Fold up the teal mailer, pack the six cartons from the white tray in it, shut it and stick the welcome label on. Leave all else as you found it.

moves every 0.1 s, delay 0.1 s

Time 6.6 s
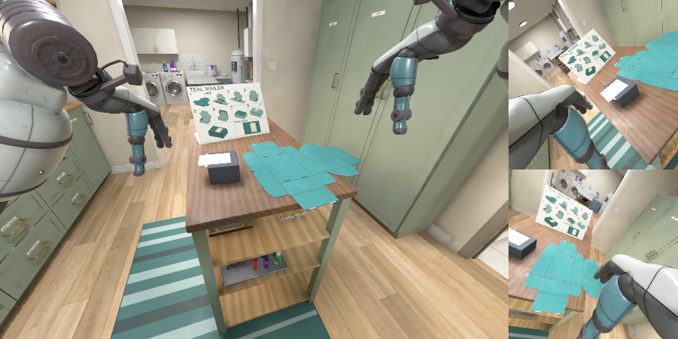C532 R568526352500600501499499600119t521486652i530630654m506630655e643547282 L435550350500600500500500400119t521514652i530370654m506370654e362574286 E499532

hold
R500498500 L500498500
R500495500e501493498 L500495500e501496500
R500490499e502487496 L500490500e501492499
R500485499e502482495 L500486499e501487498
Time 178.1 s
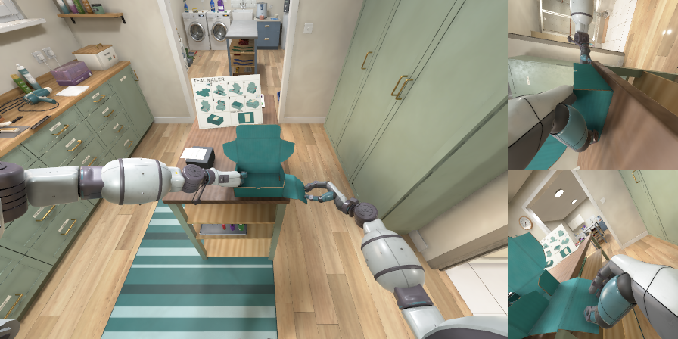C547 R564677380410537522524500597028t521534653i530583654m506582655e607645230 L478665392517566574401511512004t520450651i530426653m506425654e361572304 E500547

R523505501
R527507501
R524511501500500500500
R519517501t499500500
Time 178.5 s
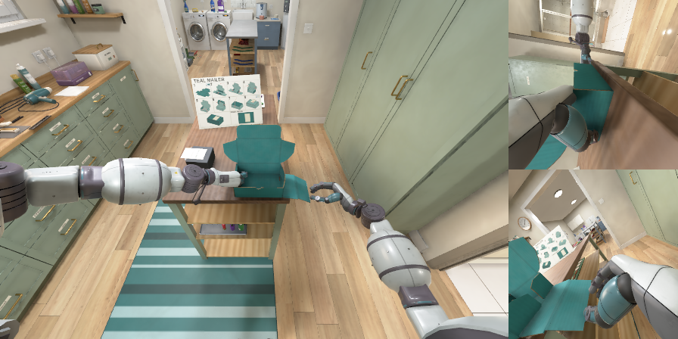C547 R574680380410537522524500597028t522534653i530583654m506582655e607644231 L478665392516566574401511512004t520451652i530426653m506425654e361572304 E500547

R513521501
R506515501
R502506501
hold
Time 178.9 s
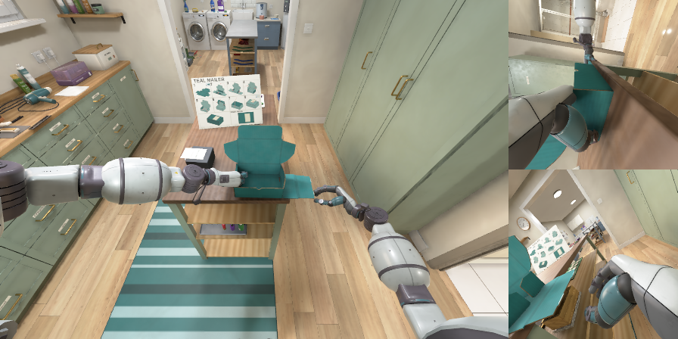C547 R577685380410537522524500597028t521534653i530583654m506582655e606645232 L478665392516566574401510512004t520451651i530426653m506425654e361572304 E500547

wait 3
R501502501
R501503502
hold
hold
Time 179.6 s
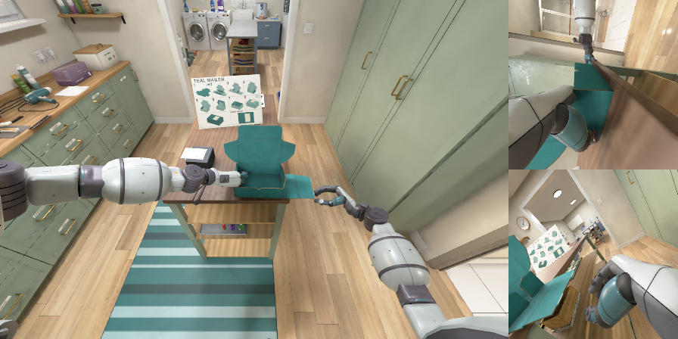C547 R577685380410538522524500597028t521534653i530583654m506582655e606645233 L478665392516566574401510512004t520451652i530426653m506425654e361572304 E500547

R496500501
R480497501
R463494502
R462488502500500501500
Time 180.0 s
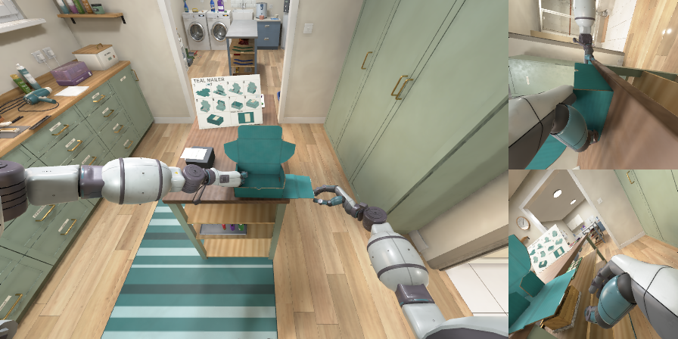C547 R572684380410537522524500597028t521534653i530583654m506582655e604646232 L478665392516566574401510512004t520451652i530426653m506425654e361572304 E500547

R473482501e502499495
R487476501501500502500e507496496
R495473501503499502500e507496498
R498472502505498501500
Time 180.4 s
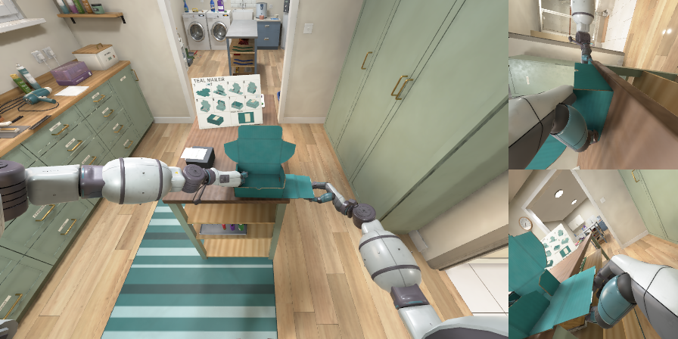C547 R562676381409536522524500597028t521534653i530583654m506582655e606645230 L478665392516566574401510512004t520451652i530426653m506425654e361572304 E500547

R497472503507497499500i500499500
R496473505510496498500
R496476505512494497500
R494481505513493495500
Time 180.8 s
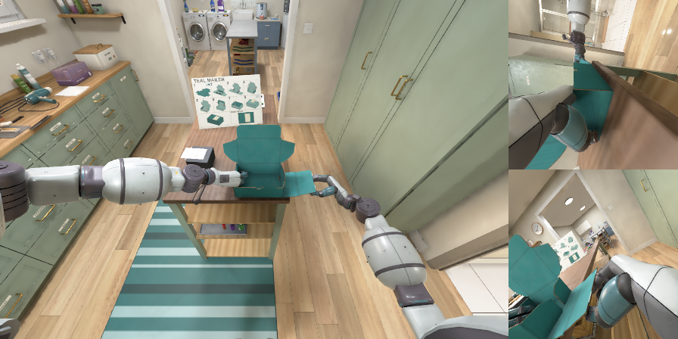C547 R561664381409535522519488597027t521534653i530582654m506582655e605646232 L478665392516566574401511512004t520450651i530426653m506425654e361573304 E500547

R494483506514493494500
R493486505515493493500i501501500
R492486505515492493500
R492487506514492493500
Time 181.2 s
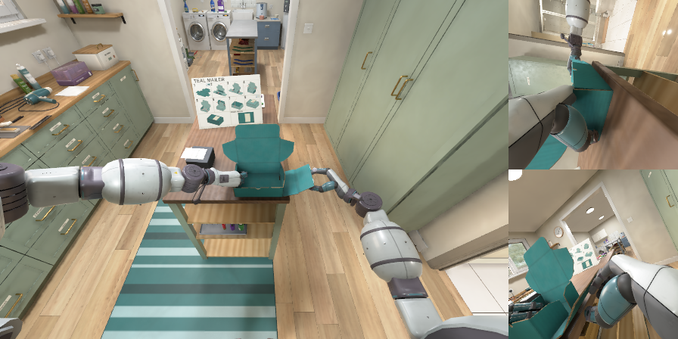C547 R559657383411540521507466594027t521534653i530581654m506582655e601647236 L478665392517566574401511513004t520451652i530426653m506425654e361573304 E500547

R492488506513492493500
R496493504509495496500i500501501
hold
hold
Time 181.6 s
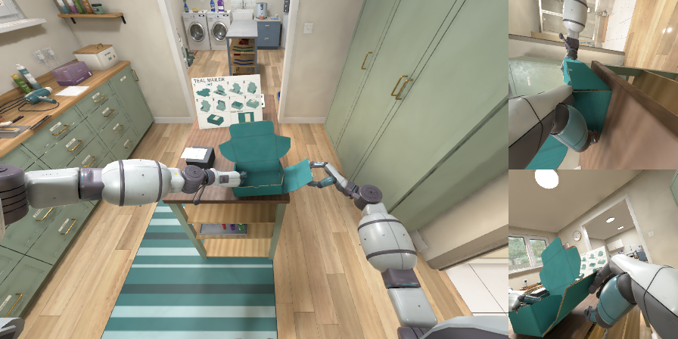C547 R557653384412544520496452588028t521534653i530582655m506582655e599648240 L478665392516564575401511513004t520452652i530426653m506427653e361574303 E500547

hold
hold
R503508500494503502500 L501507502501501501500t502491497i500505498m500502499
R507515498489506505500i500500499 L501505503501502501500t501497499i500502500m500501500
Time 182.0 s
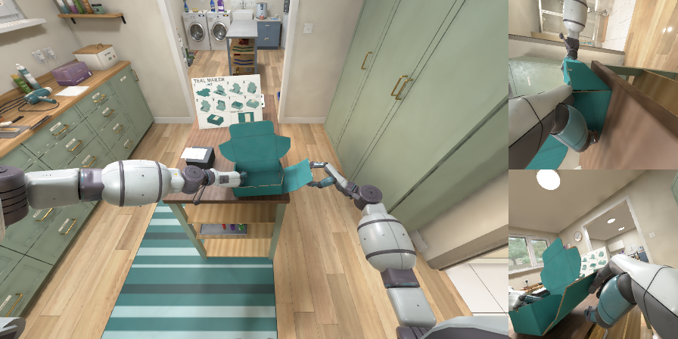C547 R557653384412543520496452588028t521534653i530582655m506582655e599648240 L478665392516564575401511513004t520452652i530426653m506427653e360574303 E500547

R509519496486507507500 L501503504501502501500t500501500i500499500m500499500
R509518496486507507500 L501501504
R509517497486508507500 L503499503498500501500
R508518496487507506500 L505497499494498502500
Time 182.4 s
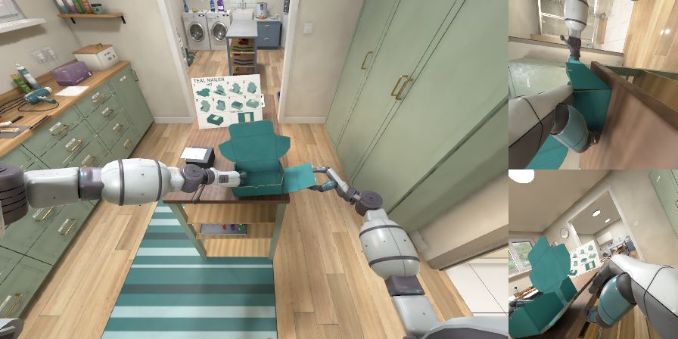C547 R560660382410538521509471595028t521534653i530582654m506582655e602647234 L478665392517565574402510514008t520453652i530424654m506426653e361572304 E500547

R506512497492505504500 L506495497492497503500t500501500i500499500m500498500
L504495497492497504500
L503498497493497504500t499505500i500495500m500495500
L502500497494497503500t500505500i500498500m500498500
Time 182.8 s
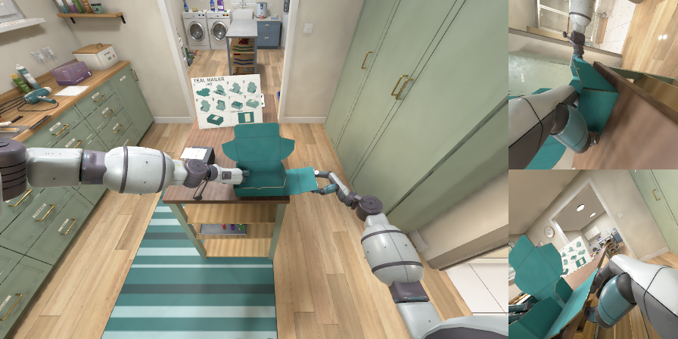C547 R562663382409535522516480597028t521534653i530582654m506582655e602647232 L479663392512572568401507510010t520455652i530423653m506424653e367556314 E500547

L503501497495498503500t500508500i500495500m500495500
L504500498496498502500t501505501i500496501m500498501
L505500498496498502500t501507501i500493501m500494501
L505502497496498503500m500497501
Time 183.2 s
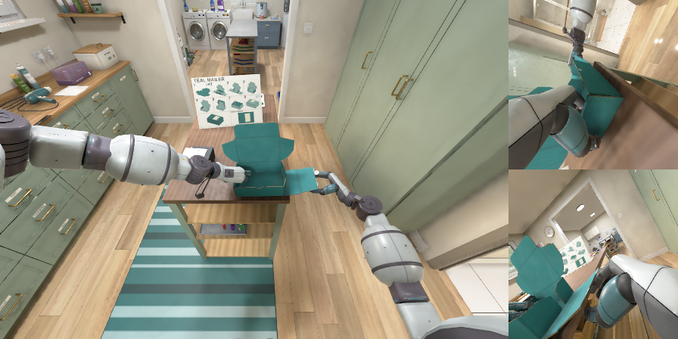C547 R562663382409536523516480597028t521534653i530582654m506582655e603647232 L481663390507577564400504506023t520462653i530418654m506420654e372549319 E500547

L505500498496498503500t501507500i500493500m500494500e518478515
L504501498496499502500t500503500i500498500m500498500e517480513
L502504499496499502500t500505500i500496500m500496500e513488510
L502507499t500506500i500494500m500494500e509497506
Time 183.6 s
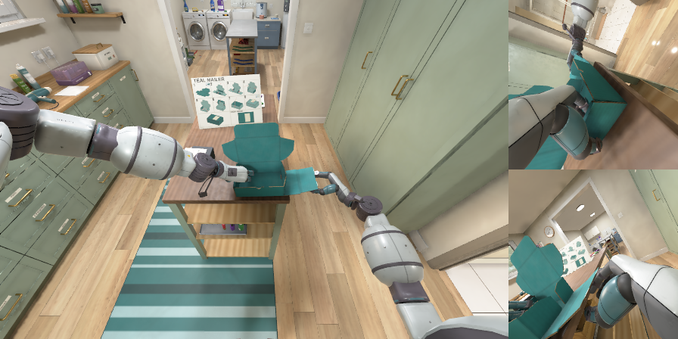C547 R562663382409536522516480597028t521534653i530582654m506582655e603647231 L482663389504580560400501505035t521468653i530412654m506415654e378541324 E500547

L500513498498499501500t500510500i500490500m500490500
L500514499t500510500i500490500m500491500
L500512499i500489500m500495500
Li501488501
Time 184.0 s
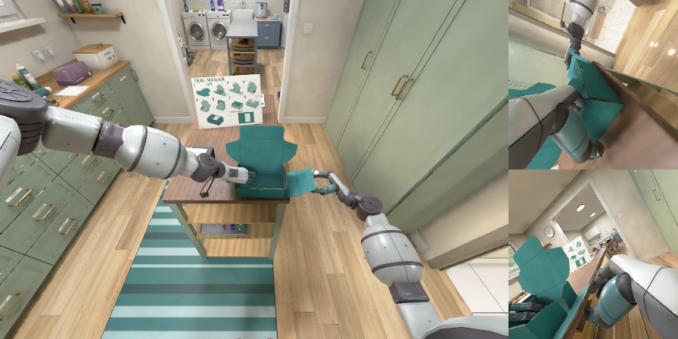C547 R562663382409536523516480597028t521534653i530583654m506582655e603647232 L482666389503581559400501504051t521478653i528408653m506405654e379544324 E500547

Ri500499501 Li502487502
Li503486502
Li503485502
L502509501i504483501
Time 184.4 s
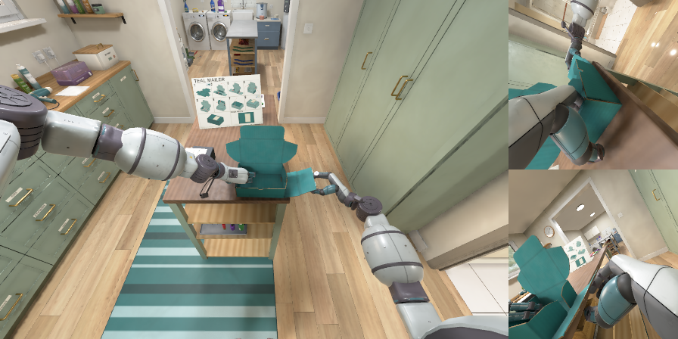C547 R562664382409536522516481597028t521534653i530582655m506582655e603647232 L482666389503581559400501504055t521480653i527407653m506404654e378545324 E500547

Li504482501
R501499502i500500499 Li505481501
Li505484501
Li506487501
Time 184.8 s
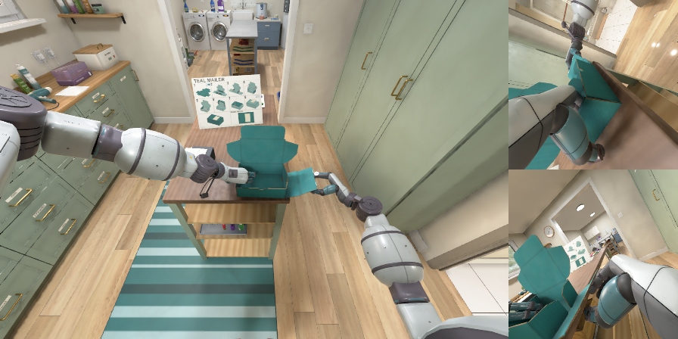C547 R562663382409536523516481597027t521534653i530582655m506582655e603647232 L482666389504581559400502504058t521480653i527400654m506404654e378545324 E500547

hold
Li507493501
Li507497501
Li507499501
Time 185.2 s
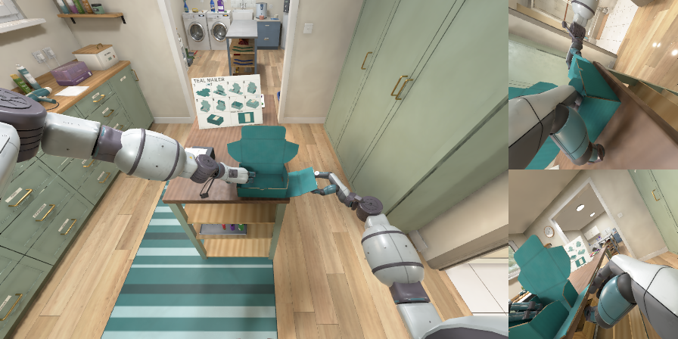C547 R562663382409536523516481597028t521534653i530582654m506582655e603647232 L482666390504581559400502503062t521481653i528392655m506404654e377545323 E500547

Li507501500
Li507502500
Li507503500
Li506504500
Li506505500
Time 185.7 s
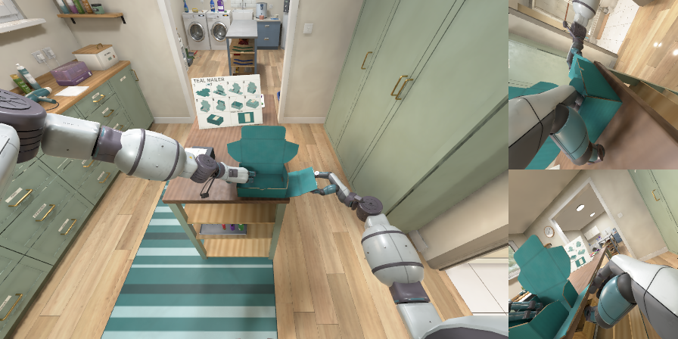C547 R562663382409536522516481597028t521534653i530582654m506582655e603647232 L483666390504581559400503503061t521481653i530394654m506404654e377546323 E500547

Ri500501501 Li506507501
Li505508501
Li505509501
Li505509500
Li505510500
Li505511500
Li504512500
R498499502500499499500 Li504512500
R496491502505497498500i500500499 Li504513499
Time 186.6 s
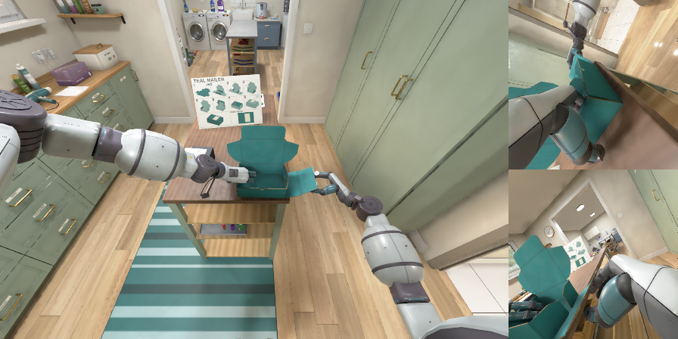C547 R562663382409536522516480597028t521534653i530582655m506582655e603647232 L483666390504581559400503503060t521481653i530396655m506404654e377546323 E500547

R493483503510494496500 Li504514499
R491482504513493494500
R491485506514492493500
R491489506514492493500
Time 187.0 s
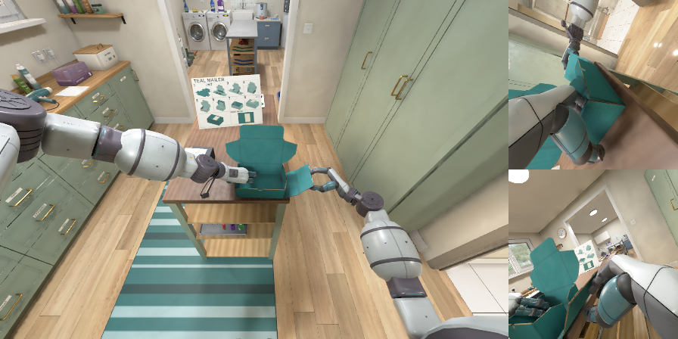C547 R559657383410539521507466594027t521534653i529581654m506582655e601647235 L483666390504581559400503503056t521481653i531404654m506404654e377546323 E500547

R491491507514491494500 Li503504501
R491491507514491494500i501502501 Li502501501
R492491506513492494500 Li502499501
R494495504509495496500 Li502498501
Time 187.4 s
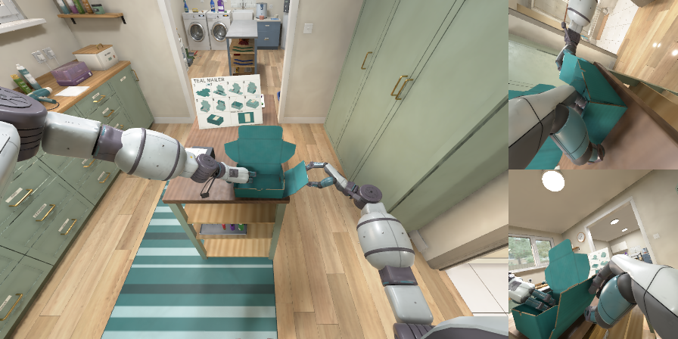C547 R556653385412545518490446583028t521534653i530582654m506582655e597648244 L483666389504581559400502504055t521481653i531407654m506404654e378545324 E500547

Li502497501
Li502496501
Li502494501
Ri500501500 Li503493501
Li503493501
Ri499501500 Li503492501
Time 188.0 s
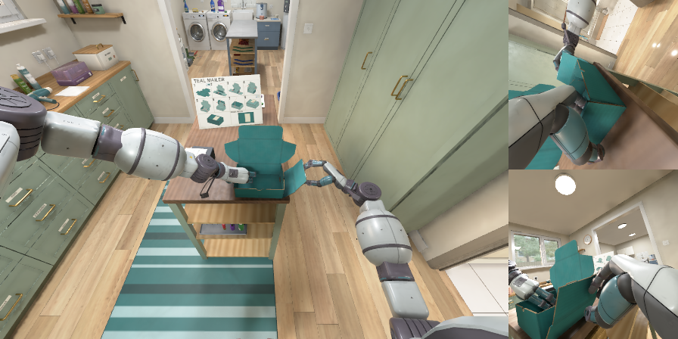C547 R555652385413545518488443581028t521534653i530582655m506582655e597648245 L483666389504581559400502504055t521481653i530405654m506404654e378545324 E500547

R500502502 Li503491501
Re504499500 Li503490501
R499502502
Li503489502
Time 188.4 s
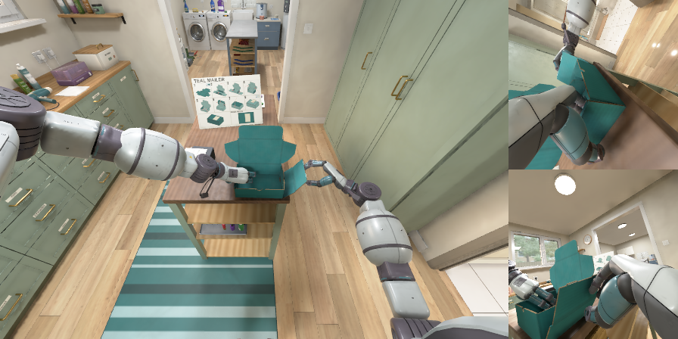C547 R555652385413545518488443581028t521534653i529582654m506582655e598648244 L482666389504581559400502504056t521481653i530404654m506404654e378545324 E500547

Li503488502
Ri501500501
R498500502503498498500 Li503487501
R494497504509494496500 Li504486500
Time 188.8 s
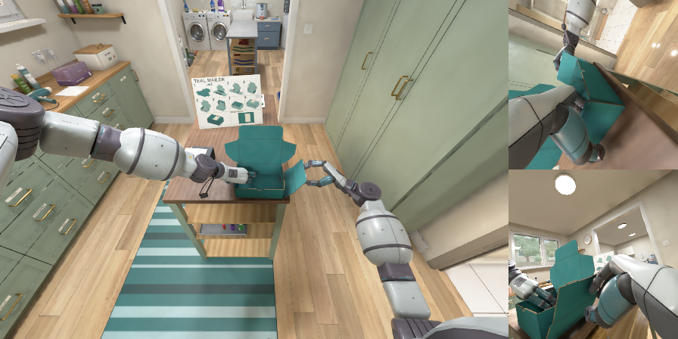C547 R555652385413546518486442580028t521534653i530583655m506582655e598648245 L482665389504581559400502504056t521481653i529404655m506404654e377545324 E500547

R491493506513491494500
R489492507514489493500 Li504485500
R489492507515489493500i500501500 Li504485500
R490493506515490493500 Li504484500
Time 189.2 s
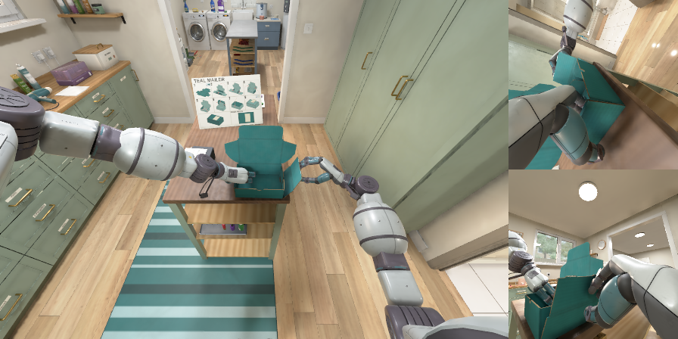C547 R551649386415550516472431567027t521534653i530582655m506582655e596647251 L482666389504581559400502504057t521481653i530403655m506404654e378544324 E500547

R490493506514490493500
R489493507514490493500i500501499 L502511501i504484500
R488494507515490494500
R487496507515490494500i500502500
